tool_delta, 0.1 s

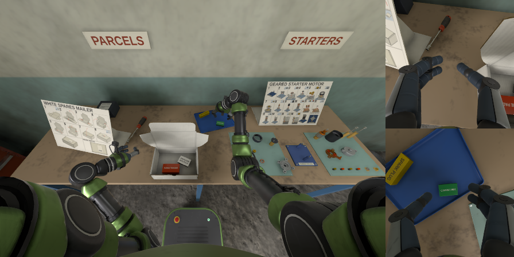R 200 648 596, 15 95 27, 97 -10 -21, 69, tips 0 -43 145, 12 43 146, -12 43 146. L -329 604 323, -4 63 78, 100 2 3, 27, tips 0 23 145, 12 -21 146, -12 -22 146. Base. Head 0 53. Camera 1589, 0 80 61, 100 0 0

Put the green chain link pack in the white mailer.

R494498523507500503501t500500500i500499500m500500500 L500500500t500500500i500500500m500500500 B500500500
